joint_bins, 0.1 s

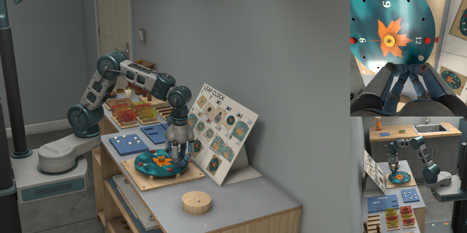R joints -30 77 25 91 0 65 -3, 487 -222 59, 0 0 -100, 72 -69 0, 4, tips 0 -11 159, 11 0 160, 0 11 159, -11 0 159. Torso joints 584. Base. Camera -140 -1639 871, 37 85 -38, 92 -39 0

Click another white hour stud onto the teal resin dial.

128 128 129 129 128 127 128 0 128 130 127 124 128 126 128 124 126 132 128 126 128 128 128 128
